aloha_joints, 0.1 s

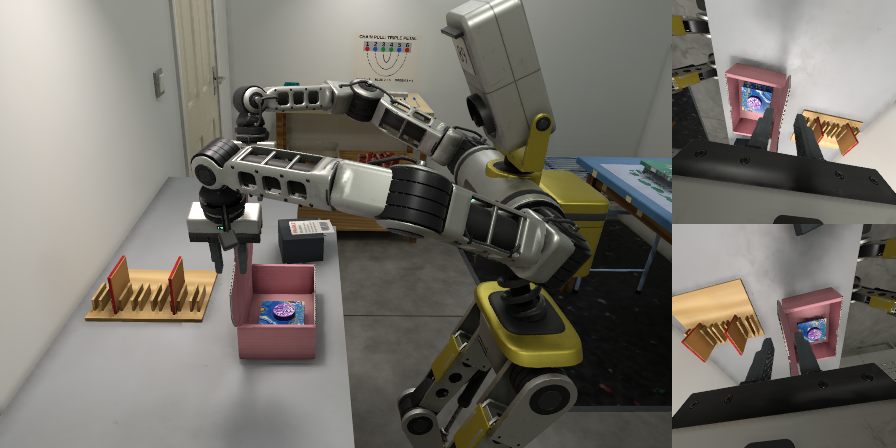R joints 114 26 -111 60 -55 86 -59, 561 -156 239, 0 24 -97, -100 1 0, 30. L joints 119 22 -123 58 -44 82 -64, 565 147 239, 0 -24 -97, 100 -2 0, 30. Torso joints 417. Base. Camera 438 903 698, -6 -89 -45, -100 5 4
[2.078, 0.376, -2.143, 1.004, -0.761, 1.432, -1.124, 0.27, 1.994, 0.456, -1.932, 1.046, -0.954, 1.496, -1.033, 0.27, 0.417, 0.000, 0.000, 0.000]

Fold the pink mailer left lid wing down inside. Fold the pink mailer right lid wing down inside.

[2.051, 0.382, -2.146, 1.044, -0.778, 1.381, -1.107, 0.27, 1.966, 0.465, -1.937, 1.084, -0.971, 1.451, -1.017, 0.27, 0.417, 0.000, 0.000, 0.000]
